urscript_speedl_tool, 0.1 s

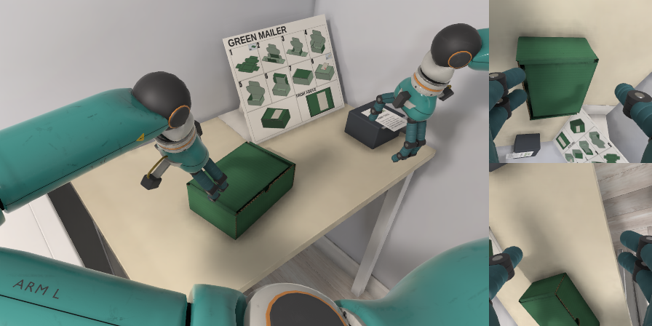R 319 446 642, -14 95 28, 34 31 -89, 95, tips 0 -57 146, 12 56 147, -12 56 147. L -86 435 490, 5 90 43, -80 -22 56, 88, tips 0 53 145, 12 -51 147, -12 -52 146. Base. Camera 617, 1 64 77, 100 -2 0

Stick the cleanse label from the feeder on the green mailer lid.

speedl(in_tool([0.000, 0.000, 0.000, 0.00, 0.00, 0.00]), a=5) # right
rq_move(61) # right
set_thumb([0.000, 0.000, 0.000]) # right
set_index([0.000, 0.000, 0.000]) # right
set_middle([0.000, 0.000, 0.000]) # right
speedl(in_tool([0.016, 0.002, -0.002, 0.00, 0.00, 0.00]), a=5) # left
rq_move(77) # left
set_thumb([0.000, 0.000, 0.000]) # left
set_index([0.000, 0.000, 0.000]) # left
set_middle([0.000, 0.000, 0.000]) # left
set_base([0.002, 0.004, -0.05])
